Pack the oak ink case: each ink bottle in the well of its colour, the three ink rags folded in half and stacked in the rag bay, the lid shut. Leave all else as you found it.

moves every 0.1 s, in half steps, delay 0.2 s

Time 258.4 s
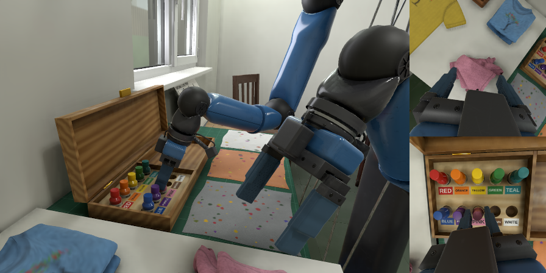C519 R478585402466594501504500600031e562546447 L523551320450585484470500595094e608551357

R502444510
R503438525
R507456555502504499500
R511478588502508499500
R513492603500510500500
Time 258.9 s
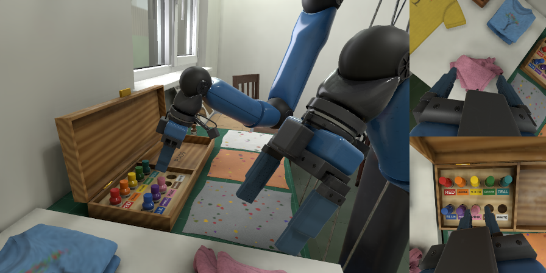C519 R479573406465594501505500600031e561545447 L523551320450585484470500595094e608551357

R512498605500510500500
R512502605500508500500
R512502605502508499500
R512500605502508499500
R513500604502508499500
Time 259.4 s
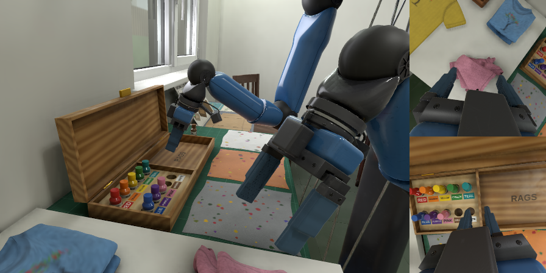C519 R482571434466594504513501599031e569549457 L523551320450585484470500595094e608551357

R513500604500508500500
R512500605500508500500
R512500605502510499500
R513500604502510499500
R513500603502508499500
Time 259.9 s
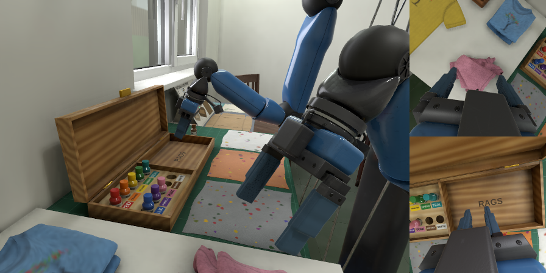C519 R486571463467594506520501598031e577551465 L523551320450585484470500595094e608551357

R511500603503508501500
R512500605503508501500
R512500605500508500500
R512500605500508500500
R512500605502508499500
